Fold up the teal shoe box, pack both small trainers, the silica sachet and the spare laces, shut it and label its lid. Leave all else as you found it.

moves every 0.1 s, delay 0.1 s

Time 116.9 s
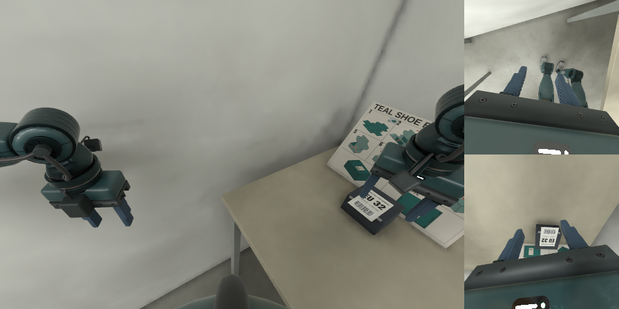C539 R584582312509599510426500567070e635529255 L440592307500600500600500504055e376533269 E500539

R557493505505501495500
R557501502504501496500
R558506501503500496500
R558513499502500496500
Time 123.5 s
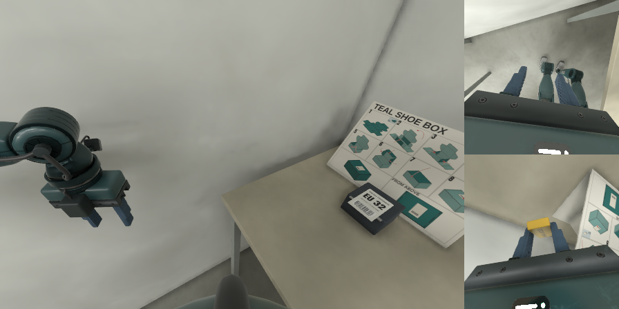C539 R687597309523594526406514531033e638544230 L440592307500600500600500504055e376533269 E500539

R438493487489489506500
R438495489490489506500
R438496491491490506500
R437497494492492505500e499502497
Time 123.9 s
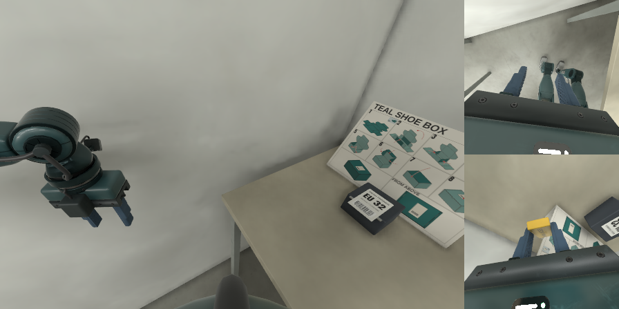C539 R662594303512598514402511514033e637545223 L440592307500600500600500504055e376533269 E500539

R437497497494493504500e500503502
R437499501495495504500
R438500503496496504500
R437501504497497503500
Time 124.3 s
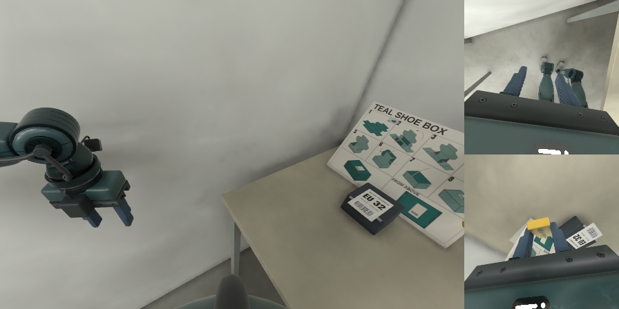C539 R635592302507600507400507504033e637545223 L440592307500600500600500504055e376533269 E500539

R437501505498497502500
R437501506498497502500
R438501506498498503500
R438500505498498503500
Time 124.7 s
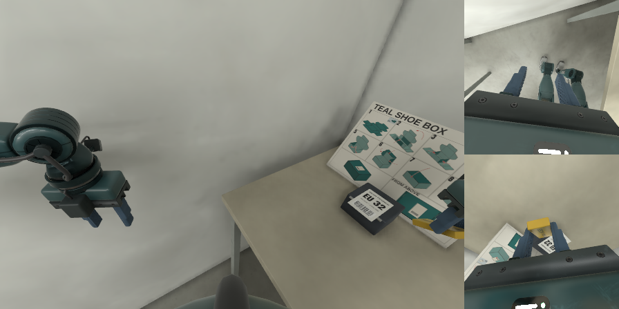C539 R609592304504600504400504500033e638543232 L440592307500600500600500504055e376533269 E500539

R439500505498497502500
R439500505498497502500
R441500505498498502500e489490550
R451500504499498502500
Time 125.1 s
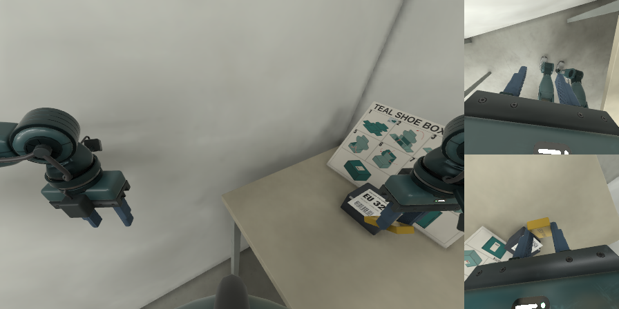C539 R582592306502600501400502496033e637541251 L440592307500600500600500504055e376533269 E500539

R464499503
R480500501
R494500501499500501500
hold
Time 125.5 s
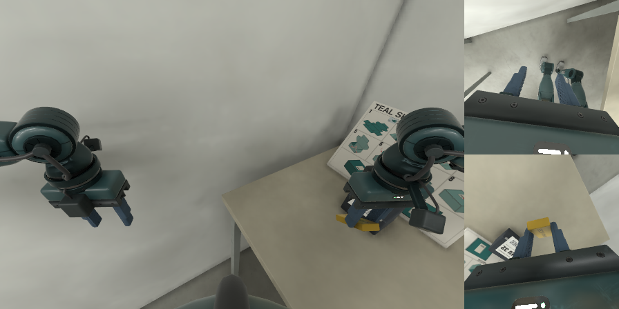C539 R569592307501600500400501495033e632537265 L440592307500600500600500504055e376533269 E500539

hold
B499499499
B496497492
B490492480
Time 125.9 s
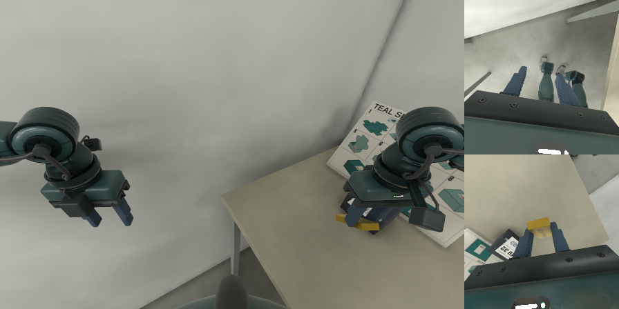C539 R569592307500600500400500495033e632537266 L441592307500600500600500504055e376533268 E500539

B482486466
B475480453
B469476442
B465474434
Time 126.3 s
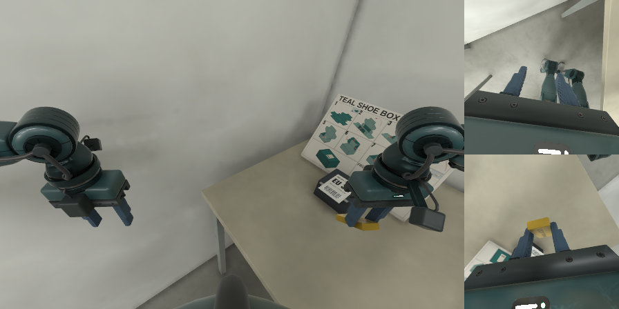C539 R569592307500600500400500495033e630537270 L441592307500600500600500504055e374533267 E500539

B462472429
B461471427
B461472428
B463474432
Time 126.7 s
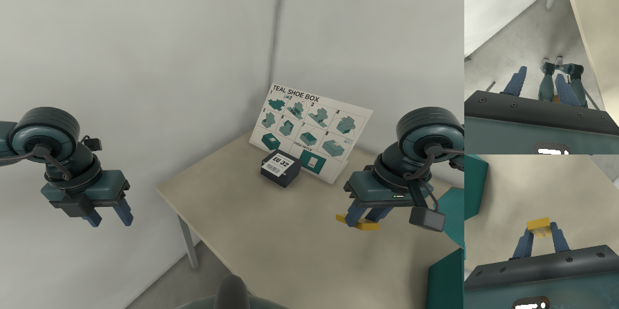C539 R569592307500600500400500495033e629537271 L440592307500600500600500504055e373533267 E500539

B467476439
B473479449
B480484460
B487490474
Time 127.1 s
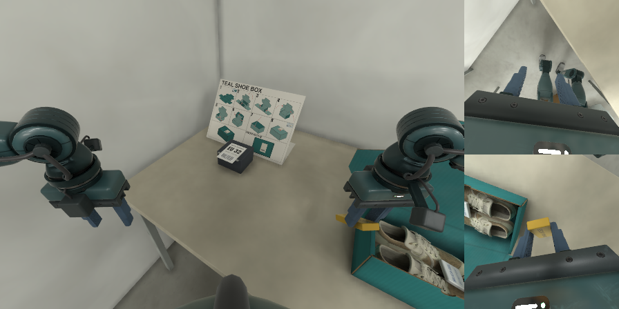C539 R569592307500600500400500495033e630537269 L440592307500600500600500504055e374533268 E500539

B494495488
B498497494
B499494491
B498488482
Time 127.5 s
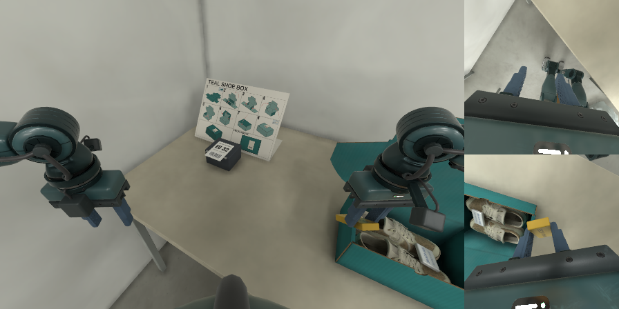C539 R569592307500600500400500495033e632537266 L441592307500600500600500504055e376533268 E500539

B496482472
B495477464
B494473458
B493470453
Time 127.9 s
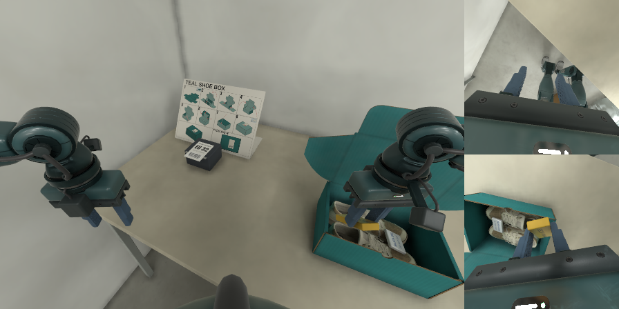C539 R569592307500600500400500495033e630537268 L441592307500600500600500504055e374533267 E500539

B491467448
B491466445
B491465443
B491465443
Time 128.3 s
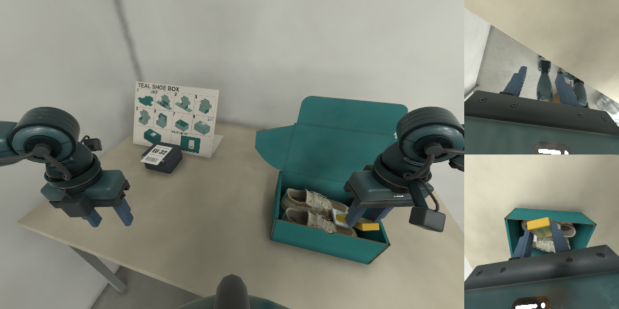C539 R569592307500600500400500495033e629537269 L440592307500600500600500504055e373533266 E500539

B491465444
B492466447
B493469451
R499500500 B493473456
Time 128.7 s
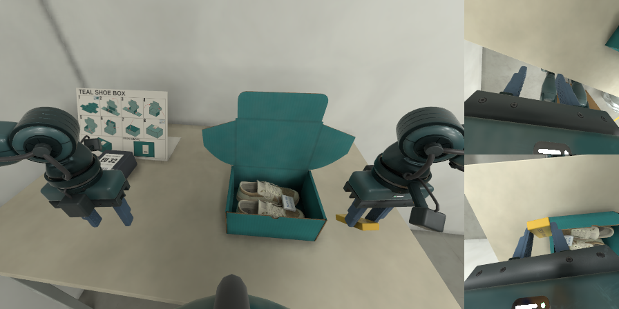C539 R569592307500600500400500495033e629537268 L440592307500600500600500504055e373533267 E500539

B494477463
B496480470
B497485477
B498491485
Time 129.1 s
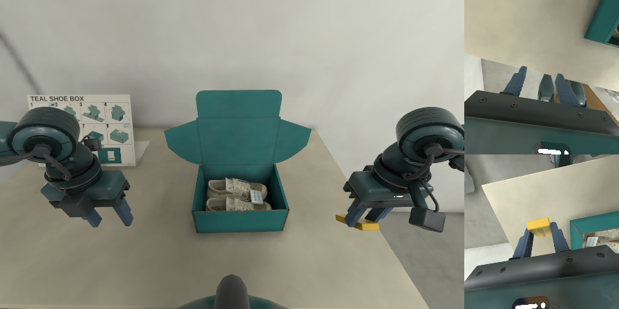C539 R569592307500600500400500495033e631537267 L440592307500600500600500504055e374533268 E500539

hold
hold
hold
hold
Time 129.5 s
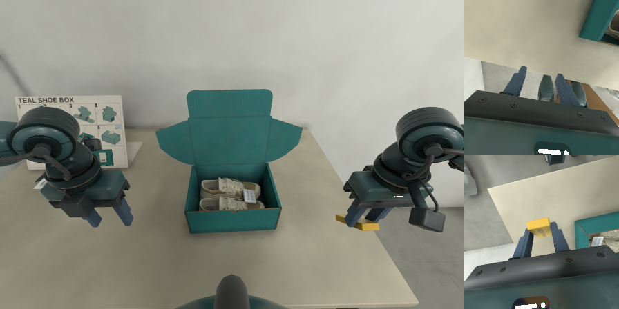C539 R569592307500600500400500495033e632537265 L441592307500600500600500504055e376533269 E500539

hold
hold
hold
R489502506502500500500
R477504512503500500500
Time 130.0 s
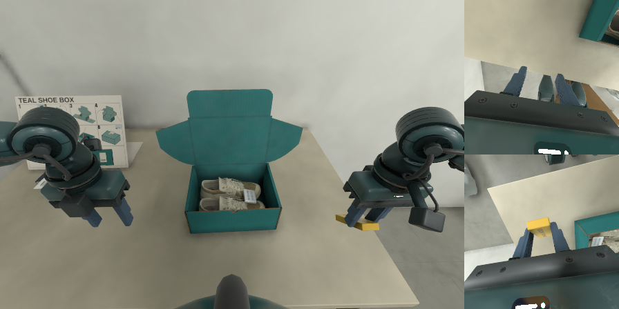C539 R569592307500600500400500495033e632537266 L440592307500600500600500504055e376533269 E500539

R464507518505500500500
R454508523507500501500
R450509525508500501500
R449509525508500501500e461499545
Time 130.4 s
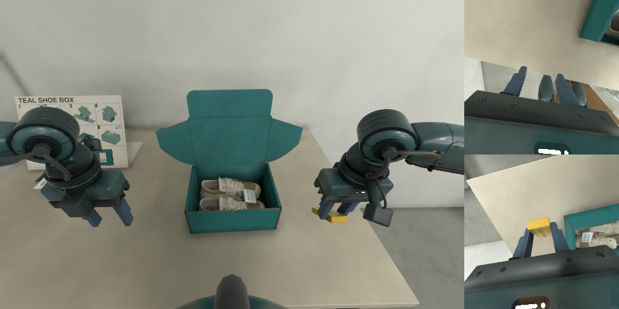C539 R555595314500600507400500495033e624537281 L440592307500600500600500504055e376533269 E500539

R450509525508500501500e460498540
R450508525508500501500
R450509525508500501500
R450509526508500500500
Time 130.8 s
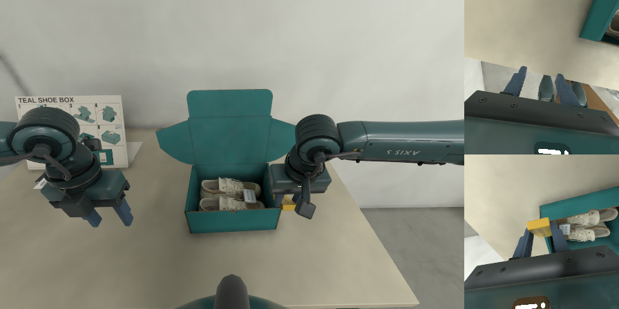C539 R533599325499598518400500495033e607537299 L440592307500600500600500504055e376533269 E500539

R450509526508500500500
R450508525508500501500
R450508525508500501500
R450509526508500501500e449504513
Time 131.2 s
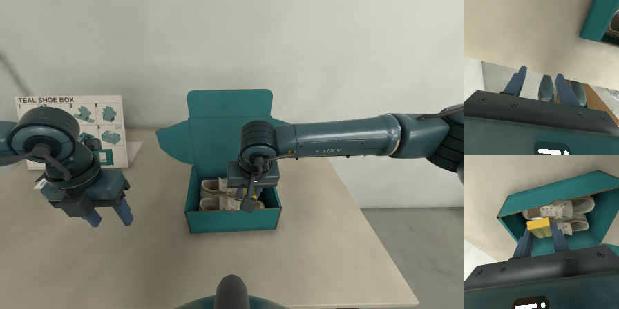C539 R511603336499596529400500495033e586539310 L440592307500600500600500504055e376533269 E500539

R450510526508500501500
R454510525507500501500
R468518520505500500500
R482525514503500500500
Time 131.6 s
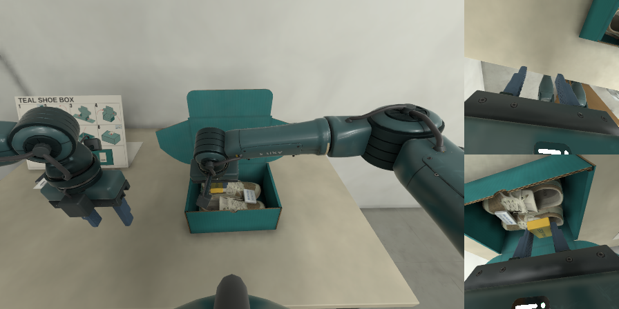C539 R489607346498592539400500495033e564542314 L440592307500600500600500504055e376533269 E500539

R494526509
R500523506501500500500
R501517503
R500512501
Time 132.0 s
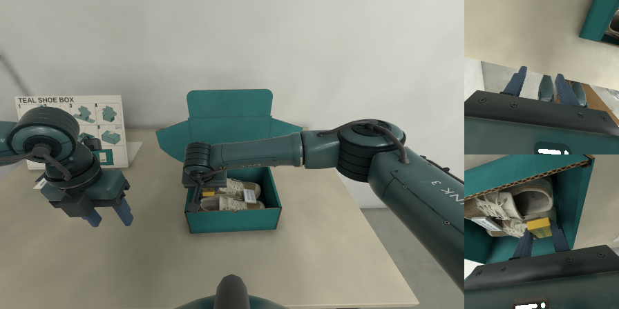C539 R484617351498591542400500495033e557549314 L440592307500600500600500504055e376533269 E500539

R500506500
hold
hold
hold
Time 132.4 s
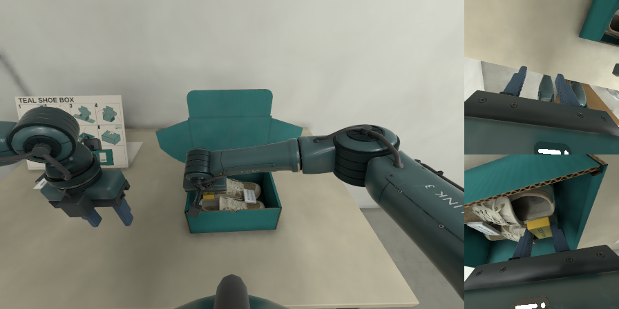C539 R484620351498590543400500495033e557550314 L440592307500600500600500504055e376533269 E500539

R501501501500500500517
hold
hold
hold
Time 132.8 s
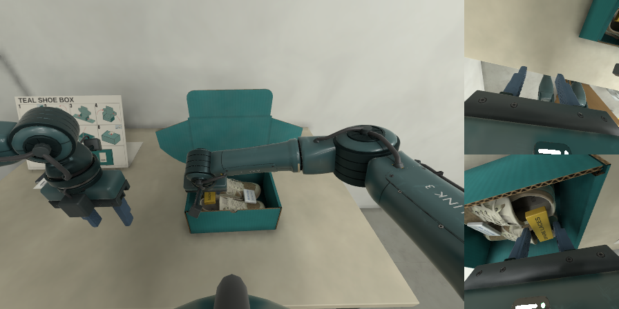C539 R484621351498591542400500494048e557551314 L440592307500600500600500504055e376533269 E500539

R500497499 L500499502500499500500
R500486497 L501496509500493499500
R501473496 L502493519500487498500
R509462496498495499500 L503488531499479498500
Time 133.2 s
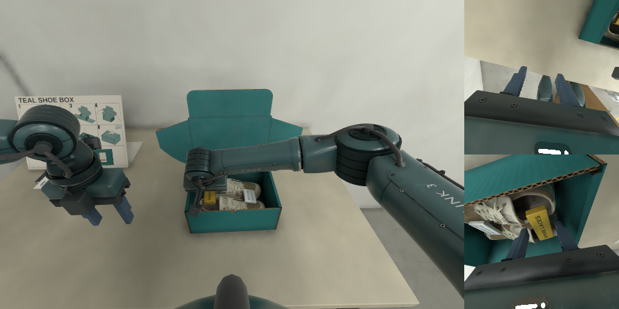C539 R484618350498591542400500495051e558549314 L441591309501600500600499508055e376533269 E500539

R519457498497489497500 L504485539499473497500
R531456501496482495500 L504484543499470497500
R538457503494477494500 L504484543499470496500e515490520
R542458504494475494500 L504484543499470496500e516489520
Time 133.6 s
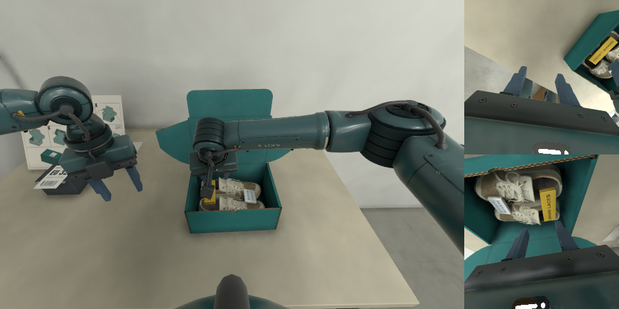C539 R492601350495592539402504479051e568539314 L442585325505600500590496544055e381530277 E500539

R543458504494475494500 L504483544498470497500
R542458504494475494500 L504484543498470497500
R542458504495474495500 L503484543498471497500
R542458503495474496500 L503484543497471496500
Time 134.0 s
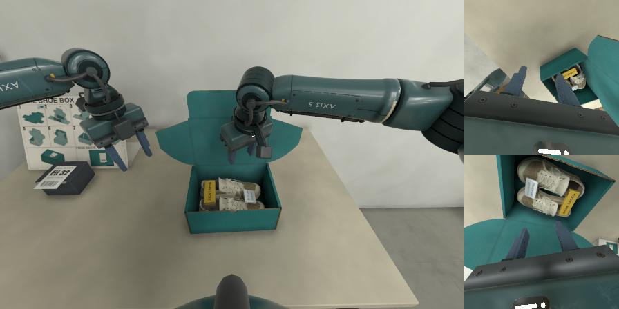C539 R510583352491596528417509444051e586530309 L443579344510600500560494579055e389526287 E500539

R543459504495474496500 L504484543497470496500
R542466509496474496500 L504487544497470497500
R541476515496474497500 L503491544497471497500
R540494526496474499500 L502496536497477497500
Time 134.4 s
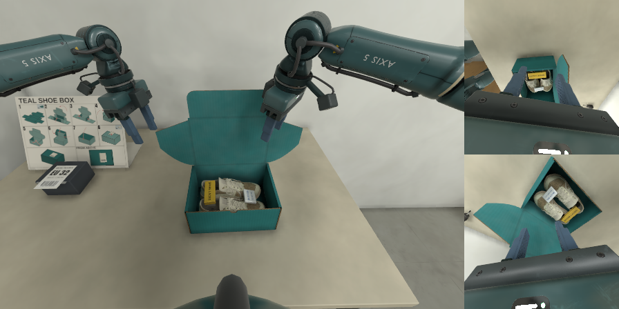C539 R529565354488598517445508417051e597525303 L445572363515599500519497598055e401524297 E500539

R540509536497473500500 L502499526498483498500
R540517541497473500500 L501500515499491499500
R538517540497474500500 L500500505500497500500
R531514533498479500500
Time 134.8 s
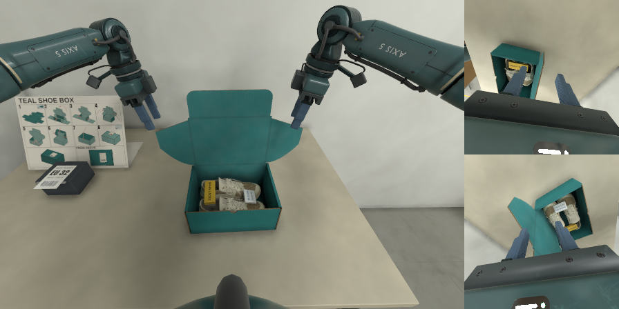C539 R546566368483598505481502402051e596529304 L446571374518598501493500600055e411525303 E500539

R523510524499484500500
R513506513500491500500
hold
L500500500
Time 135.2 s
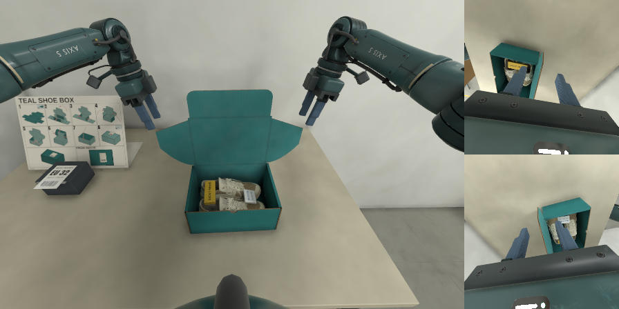C539 R557571379482598498505499400051e587530308 L446571374517598501492500600055e411525303 E500539

hold
hold
hold
hold
R499500501
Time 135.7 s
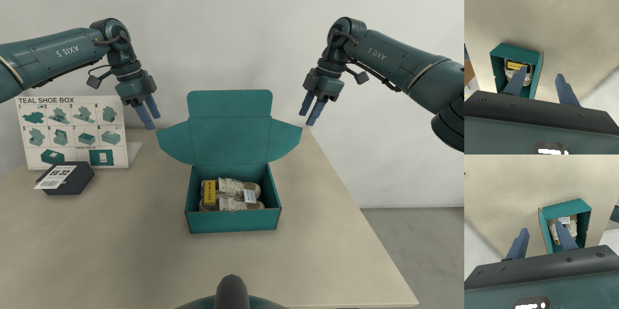C539 R557571379482598499505500400051e587530308 L446571374517598501493500600055e411525303 E500539

hold
hold
hold
R500507502500500500493 L499507499500500500488
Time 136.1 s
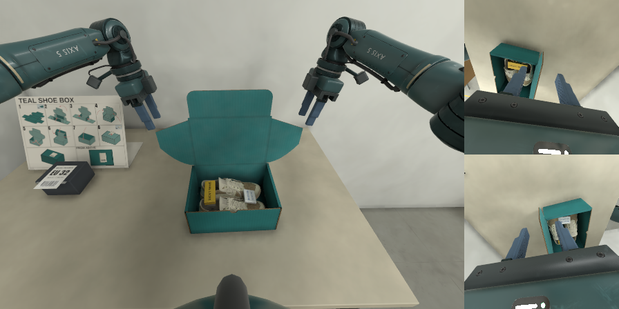C539 R557571379482598499505500400051e587530309 L446571374517598501493500600055e411525303 E500539

R499514503501501500500 L498514499501500500500e495502498
R497520503 L500520500
R497523501 L503522500
R497523500 L504523500
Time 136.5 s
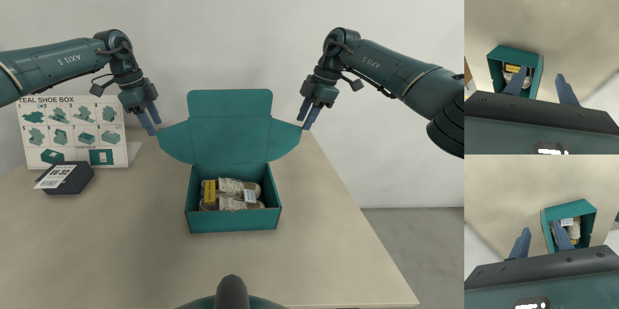C539 R556577380482598500505501400044e587533309 L446577374517598502493499600055e409525303 E500539

R497520500 L503520500
R497512500 L502512500
hold
R500500500
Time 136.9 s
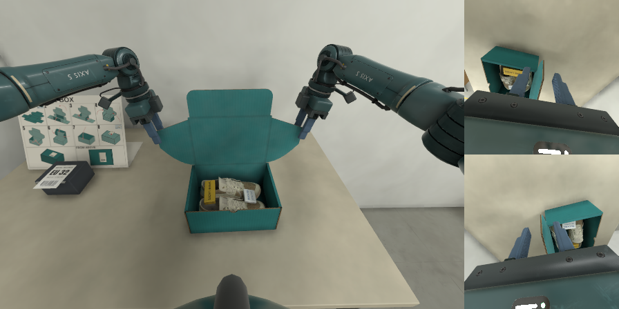C539 R555584380482598500504501400044e588537309 L447584374517598502493499600043e409529303 E500539

hold
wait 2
R500500500500500500460 L500500500500500500460
R500500500500500500460 L500500500500500500460
R500500500500500500460 L500500500500500500460
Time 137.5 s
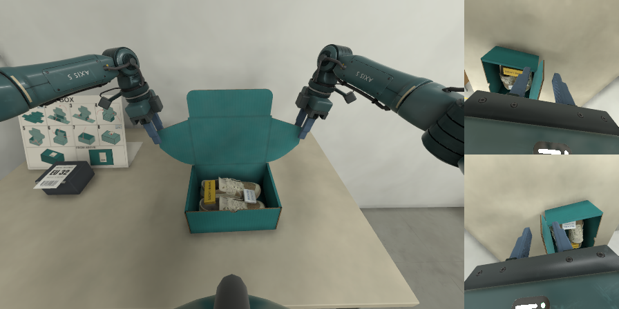C539 R555584380482598500504501400036e588537309 L447584374517598502493499600038e409529303 E500539

L500500500500500500466
hold
hold
hold
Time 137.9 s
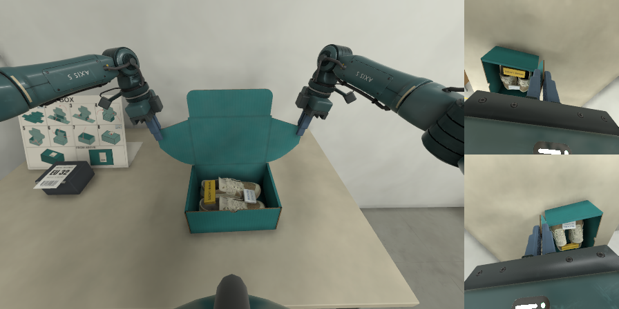C539 R555584380482598500505501400003e588537309 L447584374517598502493499600003e409529303 E500539

hold
R500500497500505500500 L501500497500495500500
R499500490500514500500 L502500490500487500500
R497500484500522500500e526496488 L505500484500479500500
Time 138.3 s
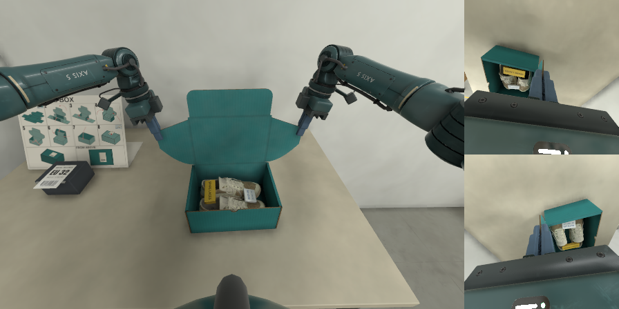C539 R555584379482598501499500400002e589537308 L447584373517598503487499599002e408529303 E500539

R495500480500526500500e528496485 L507500480500474500500
R493500479499528500500 L510500480500472500500
R491500480499529500500 L512500480499472499500
R489500481500529500500 L514500482499472499500
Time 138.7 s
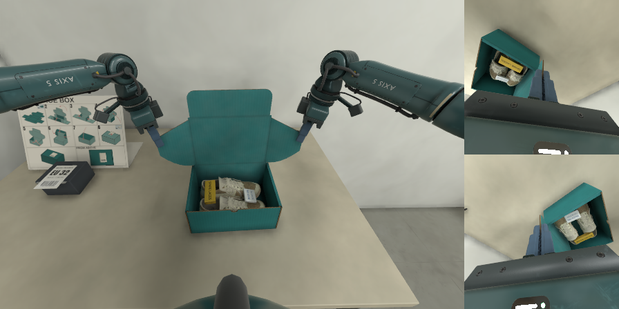C539 R553584371484598507461501408002e600536303 L450584365515598509450499587002e401526298 E500539

R487500482500529500500 L515501483500472500500
R485500484499528500500 L517501485500472500500
R484500485499528500500 L518501487499472499500
R482500487499529500500 L519501489499472499500e510487503
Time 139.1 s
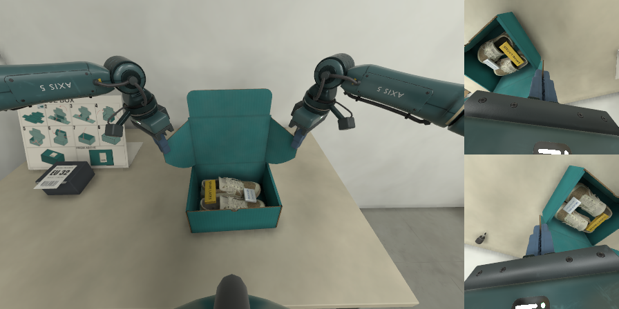C539 R547584363488598514426500432002e605535300 L456584358510598515419499559002e399523295 E500539

R481500489499529500500 L520501490500471499500e513487505
R480500491500528501500 L521501492500471499500
R480500492500528501500 L522501494500472499500
R481502492502527501500 L520503495502474499500
